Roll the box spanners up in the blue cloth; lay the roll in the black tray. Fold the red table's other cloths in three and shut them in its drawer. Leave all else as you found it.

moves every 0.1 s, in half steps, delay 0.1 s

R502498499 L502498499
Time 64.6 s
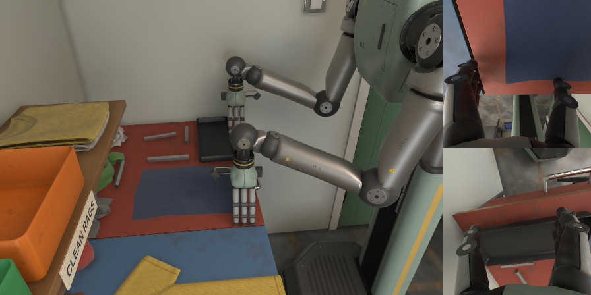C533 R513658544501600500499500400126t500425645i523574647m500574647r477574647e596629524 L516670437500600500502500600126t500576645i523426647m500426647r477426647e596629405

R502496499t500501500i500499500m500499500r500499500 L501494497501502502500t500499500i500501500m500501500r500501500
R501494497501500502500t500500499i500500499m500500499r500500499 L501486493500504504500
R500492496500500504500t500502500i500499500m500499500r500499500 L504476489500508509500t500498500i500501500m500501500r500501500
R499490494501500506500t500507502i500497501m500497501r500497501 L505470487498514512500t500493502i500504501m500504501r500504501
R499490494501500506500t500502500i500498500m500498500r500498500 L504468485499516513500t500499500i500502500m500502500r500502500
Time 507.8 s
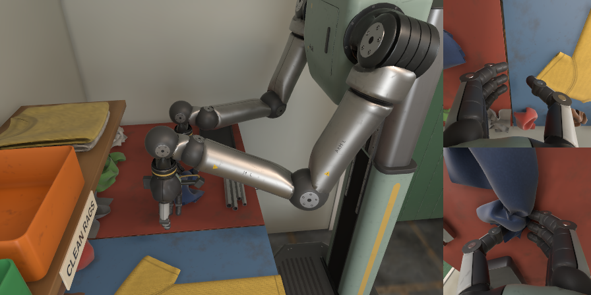C533 R469671478500600500402500519032t500476643i523526646m500525646r477525646e546626518 L464654406495600500499500400032t500525644i523476646m500476646r477476646e551624398

Rt500498501
Ri500500501
R502500499r500501501
hold
R503500501m500500501
hold
Rt500498501m500501501
Rt500495501i500503500m500504500r500503500
Rt500493501i500505500m500506500r500506500
Rt500493501i500505500
Rt500493500
Rt500493500
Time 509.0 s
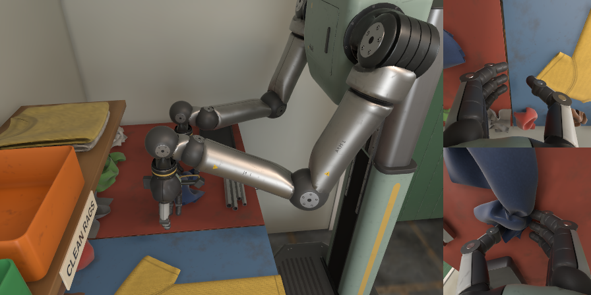C533 R469671478500600500402500519042t500471645i523530647m500530647r477530647e546626518 L465654406495600500499500400032t500525644i523476646m500476646r477476646e551624398

Rm500501500
Rt500499500i500499500m500499500r500498500
Rt500502500
Rt500510499i500495499m500495499r500495499
Rt500516496i500492498m500492498r500492498
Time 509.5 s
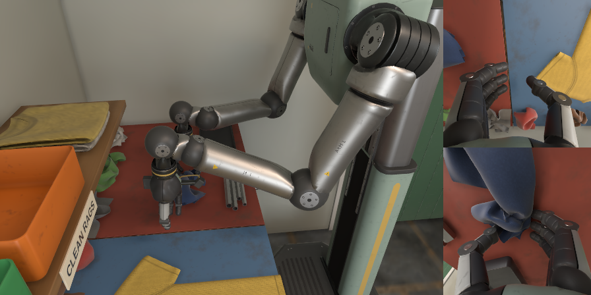C533 R469671478500600500402500519046t500467645i523531647m500531647r477530647e546626518 L464654406495600500499500400032t500525644i523476646m500476646r477476646e551624398

Rt500518495i500490498m500490498r500491498
Rt500515496i500491499m500491499r500491499
Rt500508498
Rt500502501r500497500
Rt500498503m500499501
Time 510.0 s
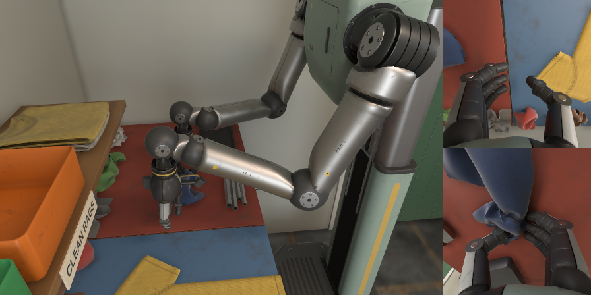C533 R469672478500600500402500519017t500485640i523520645m500519645r477519645e546626518 L464654406495600500499500400032t500525644i523476646m500476646r477476646e551624398

R500500500t500496503i500499501r500500501
Rt500496502i500500501
hold
R503500501t500498501
Rt500498501
Rt500497501
Ri500501500m500501500r500501500
Rt500495502i500502501m500503501r500503501
Rt500494502i500504501m500504501r500505501
Rt500493501m500504500
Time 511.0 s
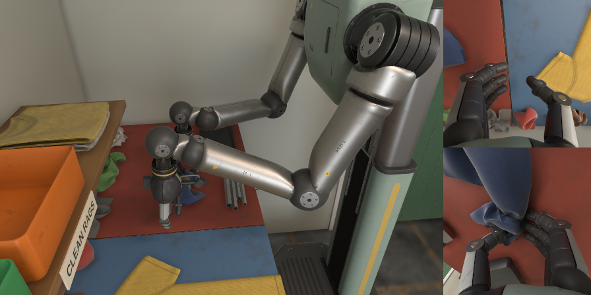C533 R469672478500600500402500519022t500481644i523521647m500520646r477520646e546626518 L465654406495600500499500400032t500525644i523476646m500476646r477476646e551624398

Rt500493501m500503500r500503500
Rt500493501i500501500
R503500501t500494502
Rt500497501i500498500m500499500r500498500
Rt500500501
Rt500508498i500495499m500496499r500495499
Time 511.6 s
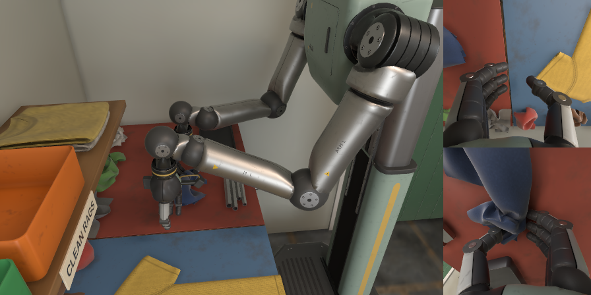C533 R469671478500600500402500519031t500475645i523523647m500524646r477524647e546626518 L464654406495600500499500400032t500525644i523476646m500476646r477476646e551624398

Rt500515495i500492497m500492498r500492498
R502500499t500517494i500491497m500491498r500491497
R502498499t500514495i500492498m500492498r500493498
Ri500494499m500494499r500495499
R503500501t500503500i500496500
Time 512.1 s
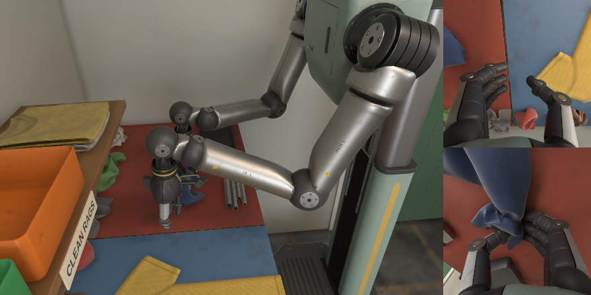C533 R469672477500600500402500519008t500489640i523514644m500515645r477514644e546626518 L464654406495600500499500400032t500525644i523476646m500476646r477476646e551624398

Rt500498502i500499501m500499501r500499501
Rt500496503m500500501r500501501
Rt500495503i500501501m500501501
Rr500501501
Rt500496502r500501501
R502500499r500501501
Rt500497502m500501501r500501501
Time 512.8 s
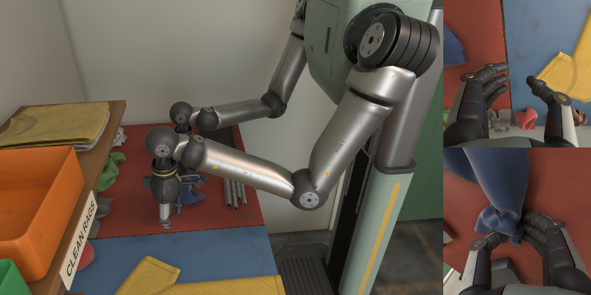C533 R469672477500600500402500519010t500486643i523513646m500515646r477514646e546626518 L465654406495600500499500400032t500525644i523476646m500476646r477476646e551624398

R501500502i500501501
Rt500497501
R503502501r500501500
Rt500498501m500499500r500499500
R503500501t500500501i500499500
Rt500505499i500496499m500496499r500496499
Rt500511496i500493498m500493498r500493498
Rt500513494i500492497m500492497r500492497
R503500501t500512494i500492497m500493497r500493497
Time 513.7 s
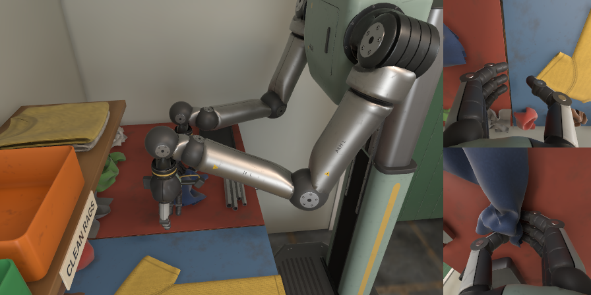C533 R469672478500600500402500519002t500492642i523509645m500511646r477508645e546626518 L464654406495600500499500400032t500525644i523476646m500476646r477476646e551624398

Rt500510496m500493498
hold
R502500499r500499500
hold
Ri500496499r500499501
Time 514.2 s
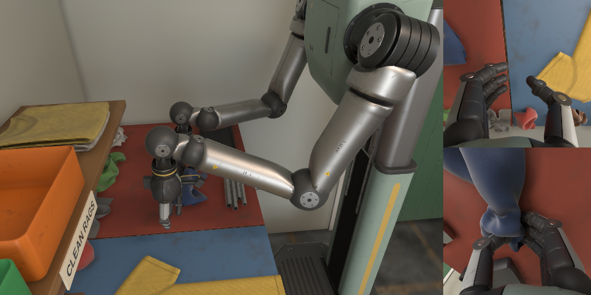C533 R469672477500600500402500519000t500494641i523506644m500512646r477505643e546626518 L465654406495600500499500400032t500525644i523476646m500476646r477476646e551624398

Rt500508496i500496499m500491497r500498500
Rt500509496
Ri500496499r500498499
R501500502
Rm500490497
Rr500498500
hold
Rt500510496
Ri500497499
hold
Rt500510495i500496499m500489497r500498499
R502492499501500502500 L505498503501502502500
R501480502499500504500 L510496505502504506500t500502500i500499500m500499500r500499500
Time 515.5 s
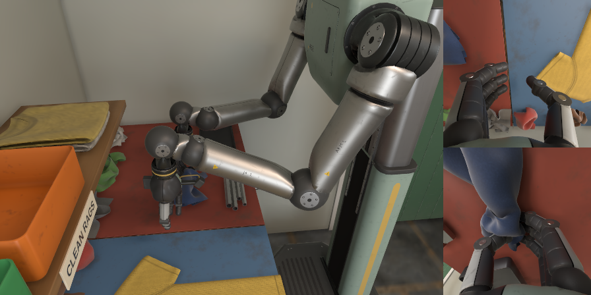C533 R469671477499600500402499519000t500494642i523503645m500512647r477503644e546626518 L465654406495600500498500400032t500525644i523476646m500476646r477476646e551624399

R501468502499498509500t500510495m500488496 L515494508501508510500
R504460501499496511500 L518492509503512514500i500498500
R504454501502496512500t500510495i500497499r500497499 L521494508503514516500t500502500m500498500r500498500
R501450502501496515500 L522494510504514518500
R499450503499498515500t500510495 L523494511503514516500t500502500i500498500m500498500r500498500
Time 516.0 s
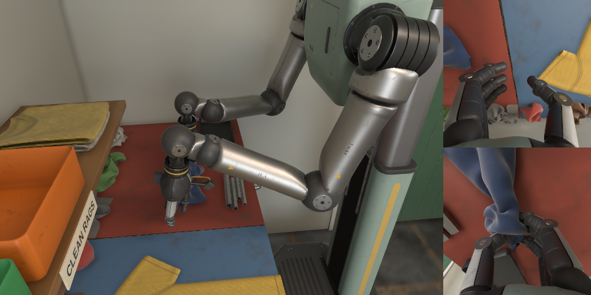C533 R469662478490600500402490516000t500495642i523501644m500513648r477502644e546626523 L469653408484599503489501401036t500528645i523474646m500474646r477474646e559627400

R501448502499498517500m500487495 L523494511503516516500
R501448502500498519500 L523494511504516518500t500502500i500497500m500498500r500498500
R501448504499496517500 L523494511504516518500i500499500
R501448504499496517500 L523494511504516518500t500502500i500498500m500497500r500497500
R501448504497498518500t500510495 L521494512504514518500t500502500m500498500r500498500
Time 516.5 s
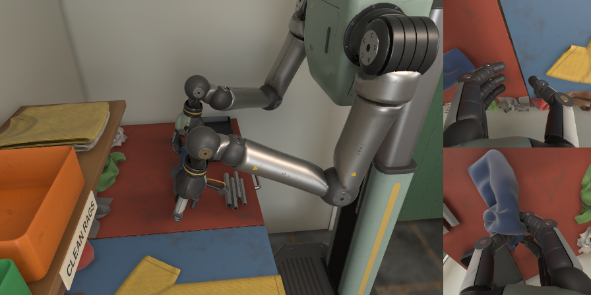C533 R468648479474597499404474514000t500495642i523501644m500513648r477501643e545625532 L474651411469595510474502404040t500530645i523472646m500472646r477472646e572630408

R501464502498498513500 L516496510502510512500e529500524
R503484501 Le508502493
hold
R499492498501500504500 L504498501501502502500t500502500i500498500m500499500r500499500e501500496
R500470500499500511500 L512496511503508509500e518498528
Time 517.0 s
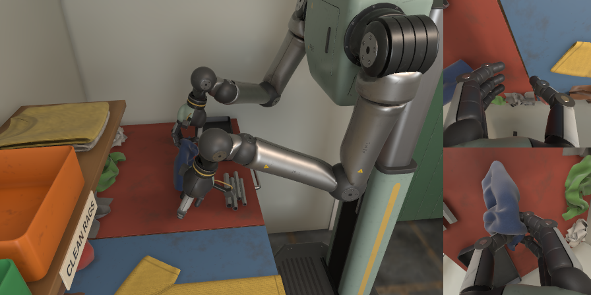C533 R467642479466594498407466513000t500495642i523501644m500513648r477501643e543623537 L476650413463592514467501406044t500531645i523471646m500470647r477470646e579631413

R503460503498498513500 L518496515504510511500t500501500e525496542
R504476505499498509500 L512496511503506508500e509498514
Le491502480
Le484504465
Le484504463
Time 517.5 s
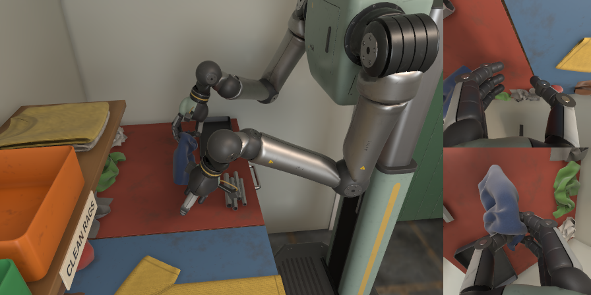C533 R467636480460591497409460512000t500496642i523501644m500513648r477501643e542622541 L478650415458589518463501407045t500532645i523469646m500470647r477470646e582631416

Le481502462
Le479500461
R503494501 L505498503t500501500i500499500m500498500r500498500e481498468
R503478501501500508500 L508498512504506505500
R501460502499498515500 L513498521508512510500t500502500
